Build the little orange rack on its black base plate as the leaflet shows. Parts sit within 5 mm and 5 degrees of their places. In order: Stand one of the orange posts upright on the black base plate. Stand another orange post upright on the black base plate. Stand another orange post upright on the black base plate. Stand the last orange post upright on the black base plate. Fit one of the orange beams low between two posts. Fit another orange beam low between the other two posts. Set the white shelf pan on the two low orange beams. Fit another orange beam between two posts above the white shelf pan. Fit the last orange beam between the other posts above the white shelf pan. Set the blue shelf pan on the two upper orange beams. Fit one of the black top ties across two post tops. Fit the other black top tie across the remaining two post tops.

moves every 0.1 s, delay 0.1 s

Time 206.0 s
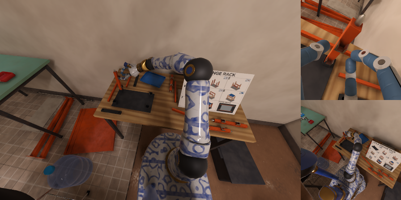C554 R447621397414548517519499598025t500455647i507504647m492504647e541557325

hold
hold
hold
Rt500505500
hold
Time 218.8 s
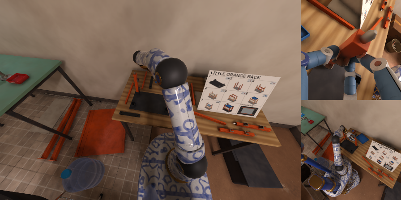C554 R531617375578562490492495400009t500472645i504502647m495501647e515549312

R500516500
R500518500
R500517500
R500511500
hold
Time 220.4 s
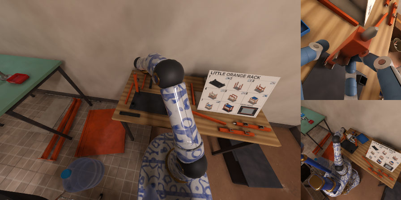C554 R531626375578562490491495400025t500455646i507504647m493504647e514552314

hold
R492492498
R482483497
R474474498
R474469501501501499500
R492463497505504497500
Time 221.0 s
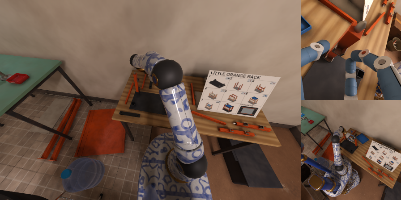C554 R524620374578562490491495400025t500455647i507504647m493504647e512551313

R514460490511509495500
R532465485519515492500
R541474484525519490500
R546481484528520489500
R550486482529519490500
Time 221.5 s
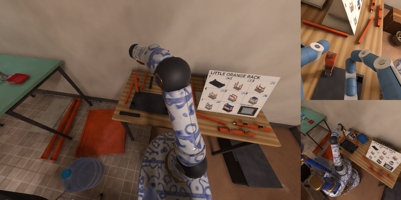C554 R533602369582556490473523406025t500455647i507504647m493504647e515544304

R551491482529518491500
R552495481529518492500
R552500482529518493500
R553503482529517494500
R553506481528516495500
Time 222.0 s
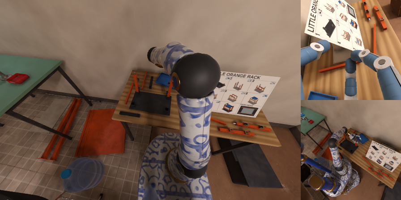C554 R560597360586549490454570446025t500455647i507504647m493504647e524535293

R552508481528516496500
R551511482528516497500
R550513483527515498500
R550514482526515498500
R549516482526516499500
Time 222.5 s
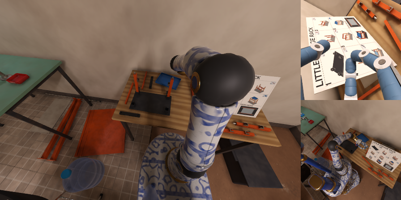C554 R588602350586549489451587503025t500455647i507504647m493504647e532532286

R549518483526516500500
R549520483526516500500
R548521483525516501500
R548522483524516502500
R548524483524516502500e508505514
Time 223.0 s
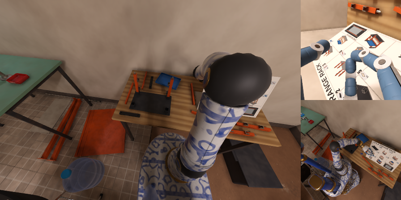C554 R614612341583555488460573555025t500455647i507504647m493504647e538531287

R547525484524517503500
R545526485524518504500
R545528484523519504500
R544530485523520505500
R542531486523520506500
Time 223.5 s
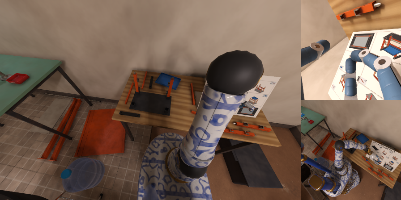C554 R639627333575565487482539590025t500455647i507504647m493504647e545536297

R537532488522521506500
R530531490519520506500
R520526494515516506500
R511519497510511504500
R504510499505505502500
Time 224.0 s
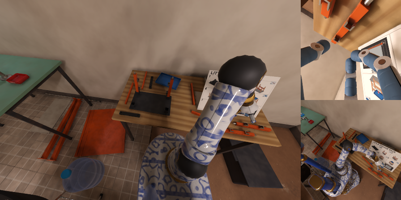C554 R656643327562577487515504599025t500455647i507504647m493504647e561544305

hold
R500500500
hold
R501502500
R506510498
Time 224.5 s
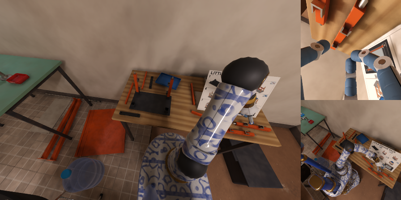C554 R657646327560579488520500598025t500455647i507504647m493504647e563545306

R513519496
R517525495
R518526495
R516522496
R513518496499500500500
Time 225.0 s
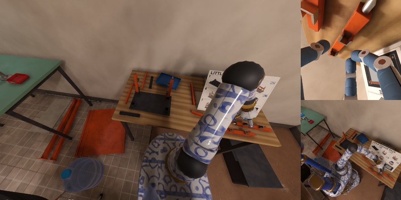C554 R664656325560579488520500598025t500455647i507504647m493504647e570552311

R512515497
R511514497
R507510495
R502506494
R500502496
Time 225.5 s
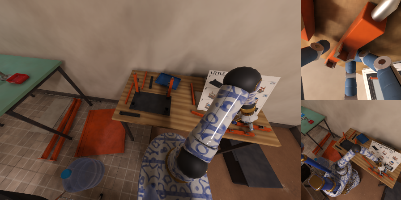C554 R670664323560579487520501598025t500455647i507504647m493504647e576558314

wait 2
R500500500
Rt500503500i497498500m503499500
Rt500505500i496498500m504498500
hold
Rt500505500
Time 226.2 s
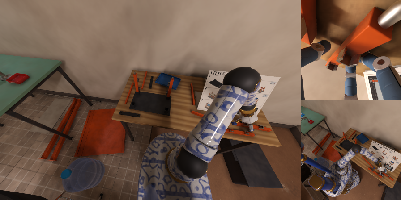C554 R670665322560579487520501598023t500457647i507504648m493504648e576559315

Rt500505500
Rt500505500
Rt500505500
Rt500505500
Rt500505500
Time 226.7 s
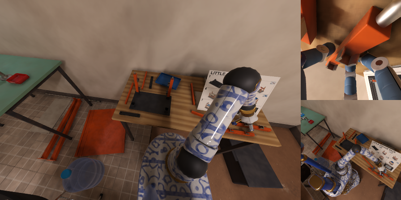C554 R670665322560579487520501598017t500465647i506503648m493503648e576559315

Rt500505500
Rt500503500
Rt500511496i483491489m517491489
Rt500522490i470483475m530484475
Rt500531484i463479462m537479462
Rt500529485m536480463
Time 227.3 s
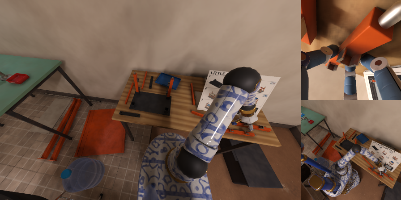C554 R670665322560579487520501598011t500471646i505502647m495502647e576559315

Rt500529485i463480463m537480463
hold
R500497500m536480464
R500487500
R499476500
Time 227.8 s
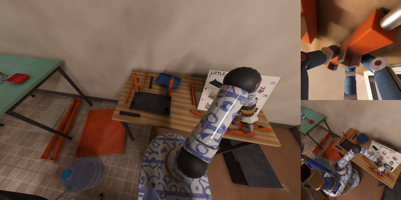C554 R670664322560579487520501598009t500472645i505502647m495501647e576558314

R497467499
R492462499499499500500
R478464500494493499500
R464469501487485498500
R455475503481479498500
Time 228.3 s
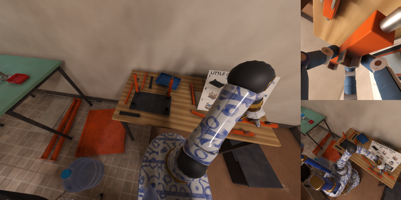C554 R663647322562578487513506599009t500472645i505502647m495501647e569547306

R451479504477476498500
R449482506474475498500
R448484508473474499500
R448485509472474500500
R448486510472475500500
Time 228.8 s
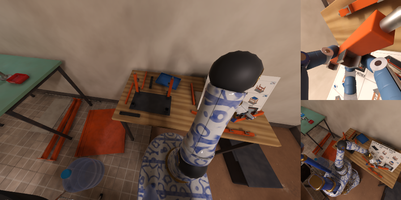C554 R637636324571569486470547583009t500472645i505502647m495501647e548537299

R447487512472476501500
R447488512471477501500
R448489512471477502500
R447489513471477502500
R447490513471477503500t500528486
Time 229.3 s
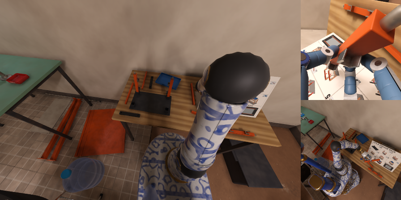C554 R609629330577562484443577530009t500472645i505502647m495502647e539532288

R447490513471478504500
R448491513471478504500
R447491513470478504500
R446492512470478505500
R446492512471478506500
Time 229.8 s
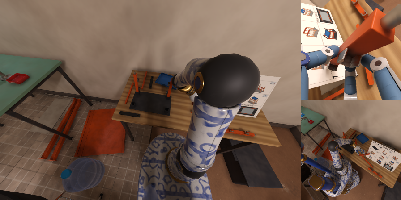C554 R581623336580559484440571464009t500472645i505502647m495502647e533531286

R446493511471479506500
R446493510471479506500
R445494509471478507500
R445495507471477508500
R448497505472478508500
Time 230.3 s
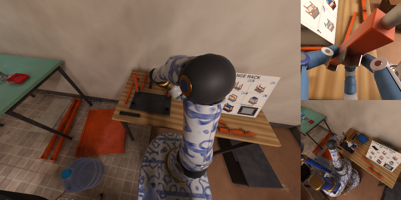C554 R556620340579559485457537418009t500472645i505502647m495501647e526533288

R453498503475480507500
R463501501483486505500
R474503500491493503500
R486503500
R495501500
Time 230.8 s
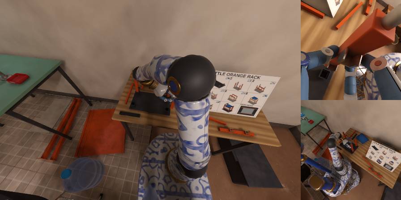C554 R533620341578561486483500401009t500472645i504502647m495501647e520536292

hold
hold
R493503502500501500500
R486506504499501499500
R485507504
R489506503499501500500
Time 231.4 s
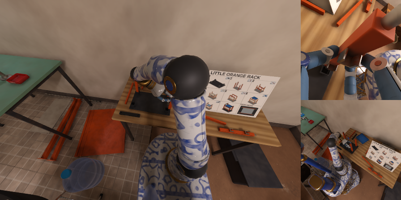C554 R529621342578561485482499402009t500472645i504502647m495501647e518538295

R494507501
R497509501
R499509500
R500509500
R500512500
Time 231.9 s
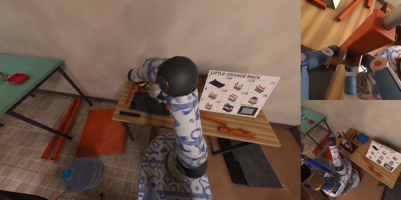C554 R526626343578561484481498402009t500472645i504502647m495501647e515540298

R500515500
R500517500
R500517500
R500511500
hold
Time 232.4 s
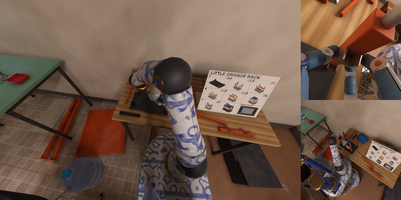C554 R526634343578561484481498402009t500472645i504502647m495501647e513543302

hold
hold
Rt500489500i495498496m504499496
Rt500480500i502503500m498503500
Rt500479500m498503500
Rt500480499i501503500
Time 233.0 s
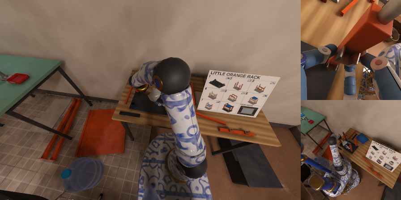C554 R526634343578561484481499402013t500468645i506501647m495501646e513543302

Rt500496501
R500500500t500504501
hold
hold
hold
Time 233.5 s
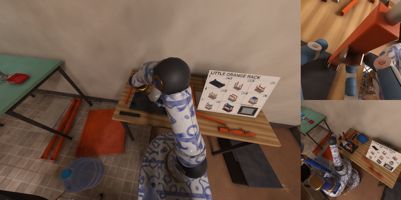C554 R526635343578561484481498402026t500453646i508504647m493504647e513543302

hold
R491492499
R481483499
R473476501502502500500
R471474502505505500500
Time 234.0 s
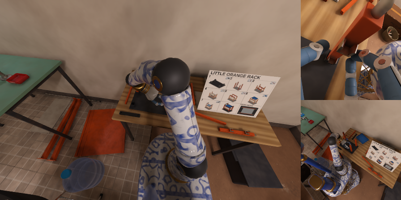C554 R521630342577561484481499402026t500454646i508504647m493504647e512543301

R476475496512514501500
R484477489519522502500
R493479483522526501500
R499482479522527501500
R504484476521528500500
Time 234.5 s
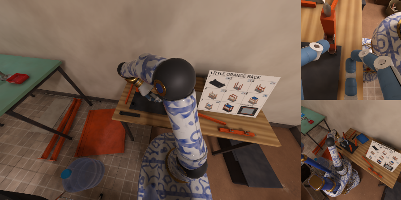C554 R511618337570569479450525417026t500454646i508504647m493504647e513539295

R509486475520529500500
R512489476519530499500
R514490476519530499500
R516491477518530498500
R518492477517531498500
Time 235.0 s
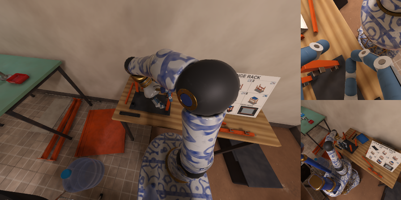C554 R517612324556578472418548469026t500454646i508504647m493504647e523531281

R520494479516532498500
R521495480515533497500
R523497481514533497500
R524498483513532497500
R525498484512533496500
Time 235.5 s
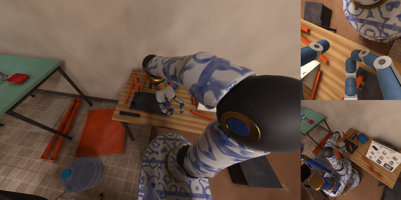C554 R528610313541585467421551534026t500454646i508504647m493504647e536528267

R525499485512533496500
R526501487511533496500
R527502488510534496500e515502479
R528503490509534495500e513502481
R529503491509534495500
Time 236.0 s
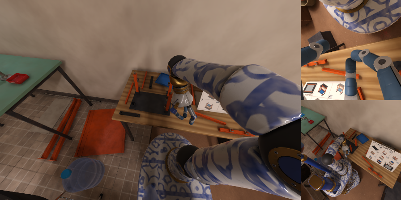C554 R540610306527590465457544579026t500454646i508504647m493504647e545528254

R529504492508534495500
R530505493507534496500
R530506495506535496500
R530507496505535495500
R530507497504534495500
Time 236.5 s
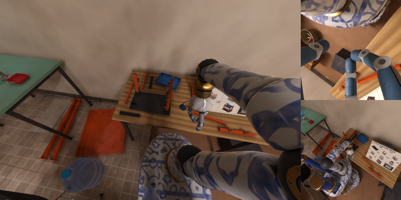C554 R557613302509593466525531592026t500454646i508504647m493504647e547529247

R531508498504534496500
R532509499504535497500
R532509501503535497500
R532510502501535497500
R532512503500535497500
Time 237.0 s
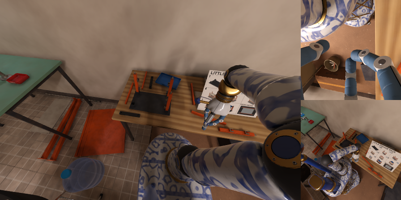C554 R573618302493595470578524558026t500454646i508504647m493504647e545528251

R532512504500535497500
R532512505499535498500
R532513507498534499500
R532514508498534500500
R531514508497534500500
